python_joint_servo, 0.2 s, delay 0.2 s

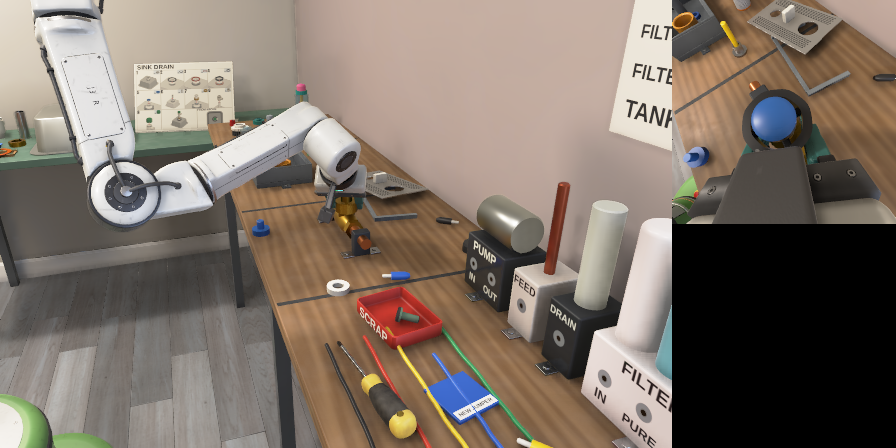R joints -89 -27 81 112 59 -73 -44, 783 -1 79, 35 61 -71, 87 -49 1, 45. Torso joints 563. Camera 408 -967 497, 31 86 -41, 94 -35 -1
arm.servo_j([-1.555, -0.480, 1.420, 1.962, 1.026, -1.268, -0.772])
arm.gripper.move(0.045)
torso.move(0.563)

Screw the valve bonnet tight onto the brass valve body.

arm.servo_j([-1.035, -0.335, 0.793, 2.092, 0.263, -1.062, -0.031])
arm.gripper.move(0.035)
